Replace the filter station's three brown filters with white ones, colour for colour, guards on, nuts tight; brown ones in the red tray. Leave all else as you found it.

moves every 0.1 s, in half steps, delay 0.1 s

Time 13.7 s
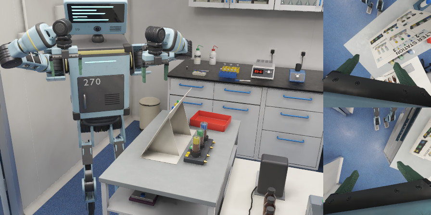C521 R392604621501600501595499530110e325584630 L496611626500600500591500541092e529586689

L596498447500468500492e482464501
L596510452501468498500e481486488
L592522456499468497496
L580554471498474499500
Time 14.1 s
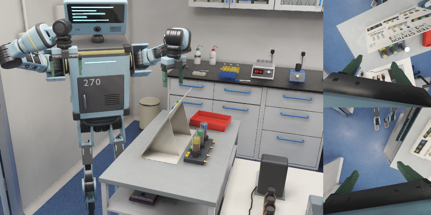C521 R392604621501600501596499530110e325585630 L519613614500600501576500565078e526581687

L563580485498480499497
L554596495501484498500
L546600500500486500497
L543600501498486499500
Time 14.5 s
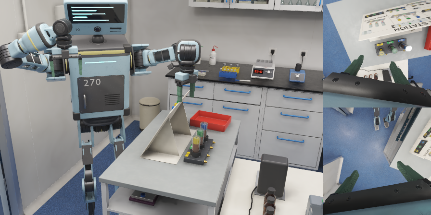C521 R392604621501600501595499530110e325585630 L531630612500600501568499573072e529588687

L543600501498488499496
L543602501500488500500
L543600501500486500500
L537590500500488500500e503536497
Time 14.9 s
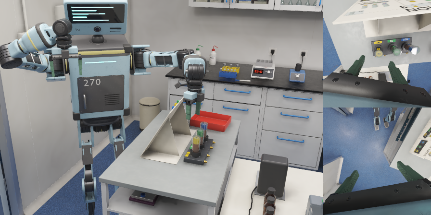C521 R392604621501600501595499530110e325585630 L540652612500600500560500580068e534598689

L530576500500492500500
L517556501498496499500
L506538500498498499500
L503516499
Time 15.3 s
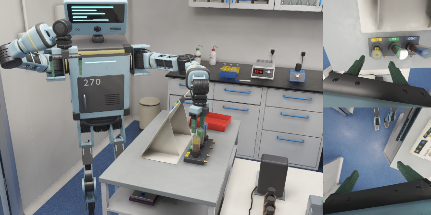C521 R392604621501600501595499530110e325585630 L546667612500600500556500583068e535606688

hold
L500500500
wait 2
L494522500
L489548500
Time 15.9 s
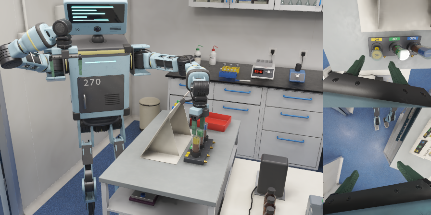C521 R392604621501600501596499530110e325585630 L546669612500600500556500583068e535607688

L491574501
L498588499500498500500
L500586500
L500574500
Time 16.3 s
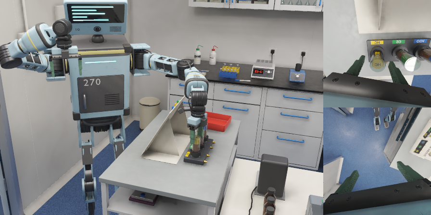C521 R392604621501600501596499530110e325585630 L544683612500600500555500583068e534614687

L500550500
L500530500
L500512500
hold
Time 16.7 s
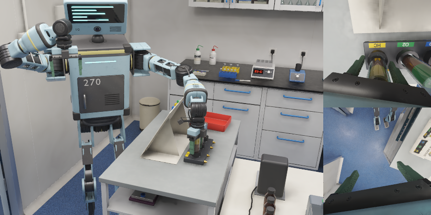C521 R392603621501600501596499530110e325585630 L544695612500600500555500584068e532620686

L500500500
L500500500500500500478
hold
L500500500
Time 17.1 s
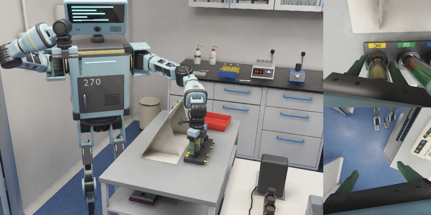C521 R392604621501600501595499530110e325585630 L545696612500600500555500584056e532620686

hold
hold
hold
L499500497500454500500
L499500497500406500500
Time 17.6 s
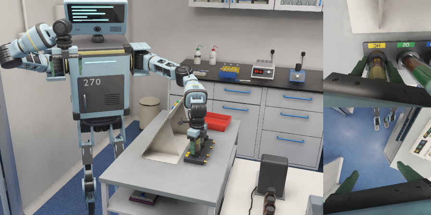C521 R392604621501600501595499530110e325585630 L545696612500600500552500586055e532621686

L499500497500386500500
L499500497501386498500e497490497
L499500497501386498500
L499500497501386498500
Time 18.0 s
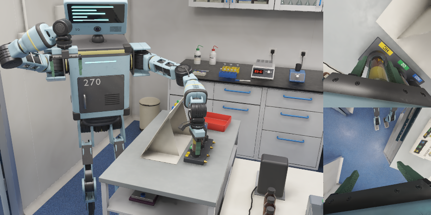C521 R392604621501600501596499530110e325585630 L545696612500600500471500596055e532620685

L499500497500386500500
L499500497500386500500
L499500497501386498500
L499500497499386497500
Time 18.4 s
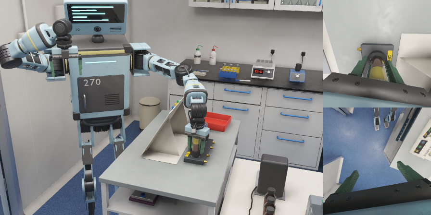C521 R392604621501600501596499530110e325585630 L545696612499600500409499541055e532619685

L499500497499386497500
L499500497499386497500
L499500497501388498500e495490496
L499500497501388498500
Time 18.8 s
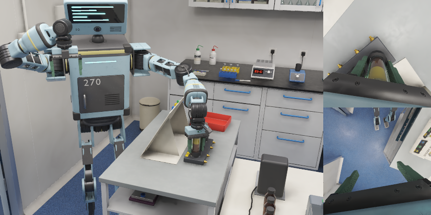C521 R392603621501600501595499530110e325585630 L545696612499600500414499449055e532618685

L499500497501384498500
L499500497502382496500
L499500497502382496500
L499500497501382498500
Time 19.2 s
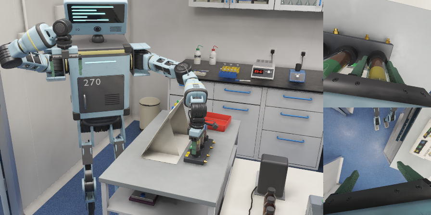C521 R392604621501600501595499530110e325585630 L545695612500600499474499403055e532617685

L499500497503382499500
L499500497503380499500
L499500497500398500500
L499500497500444500500
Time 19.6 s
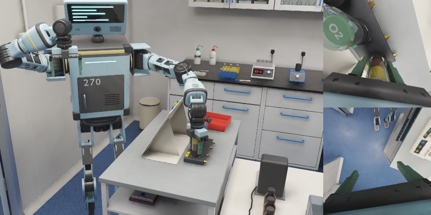C521 R392604621501600501596499530110e325585630 L545695612500600500557500418055e531616684

L499500497500484500511
hold
hold
L500500500
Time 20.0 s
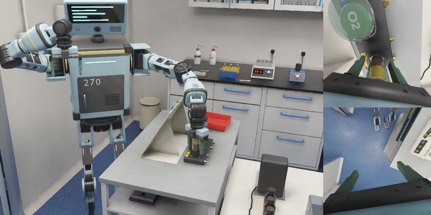C521 R392604621501600501596499530110e325585630 L544695612500600500569500427066e531616684

hold
hold
hold
L500500500500548500500e497496497
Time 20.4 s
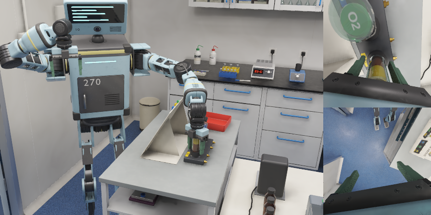C521 R392603621501600501596499530110e325585630 L544695612500600500569500427066e531616684

L500500500500594500500
L500498500500612500500
L501502503502614501500
L500500500501612503500
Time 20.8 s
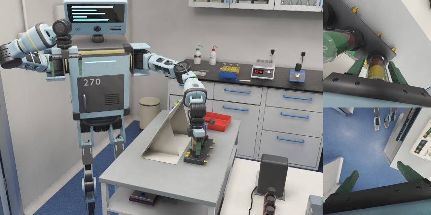C521 R392604621501600501595499530110e325585630 L544695612500600500497500400066e531616684

L500502500499612502500
L500502500500614500500
L500500500500614500500
L500500500500614500500
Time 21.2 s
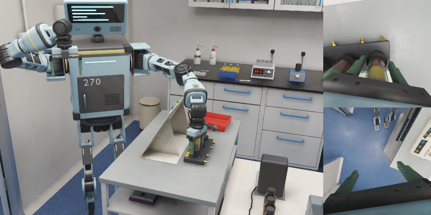C521 R392604621501600501596499530110e325585630 L544695612500600500430500428066e531618685

L500500500499612502500
L500500500499614502500
L500500500500612500500
L499500502500612500500e500498500
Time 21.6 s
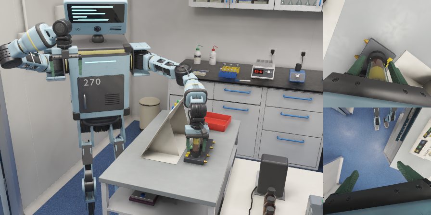C521 R392604621501600501596499530110e325585630 L544695612500600500400500506066e532619685

L500500500499612502500
L501500498499612502500
L499502502500614500500
L500500500500614500500
